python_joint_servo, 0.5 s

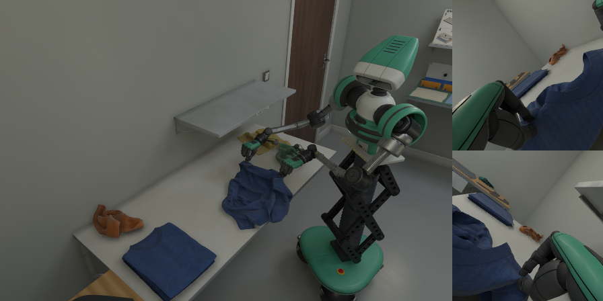R joints 16 34 -16 80 85 -28 -53, 593 -247 126, 47 26 -84, 73 41 54, 0, tips 14 31 124, 18 44 123, 6 45 63, -10 43 56, -22 42 51. L joints 39 7 -85 90 -32 -96 95, 451 -56 128, 53 14 -84, -81 -22 -55, 0, tips 13 -34 124, 17 -50 125, 6 -45 63, -10 -43 56, -22 -42 51. Torso joints 378. Base. Camera 1034 1246 1170, -18 -83 -53, -97 22 -2
right.servo_j([0.272, 0.595, -0.274, 1.402, 1.483, -0.485, -0.929])
right.gripper.move(0.000)
right.move_thumb(0.014, 0.031, 0.124)
right.move_index(0.018, 0.044, 0.123)
right.move_middle(0.006, 0.045, 0.063)
right.move_ring(-0.010, 0.043, 0.056)
right.move_little(-0.022, 0.042, 0.051)
left.servo_j([0.673, 0.126, -1.487, 1.578, -0.559, -1.676, 1.654])
left.gripper.move(0.000)
left.move_thumb(0.013, -0.034, 0.124)
left.move_index(0.017, -0.050, 0.125)
left.move_middle(0.006, -0.045, 0.063)
left.move_ring(-0.010, -0.043, 0.056)
left.move_little(-0.022, -0.042, 0.051)
torso.move(0.378)
base.move(0.000, 0.000, 0.000)

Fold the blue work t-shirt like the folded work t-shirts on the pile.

right.servo_j([0.254, 0.631, -0.250, 1.290, 1.551, -0.561, -1.035])
right.move_thumb(0.017, 0.053, 0.117)
right.move_index(0.021, 0.027, 0.115)
right.move_ring(-0.011, 0.042, 0.056)
left.servo_j([0.633, -0.037, -1.505, 1.361, -0.488, -1.620, 1.713])
left.move_thumb(0.017, -0.056, 0.117)
left.move_index(0.021, -0.030, 0.116)
left.move_middle(0.006, -0.044, 0.063)
left.move_little(-0.021, -0.041, 0.052)
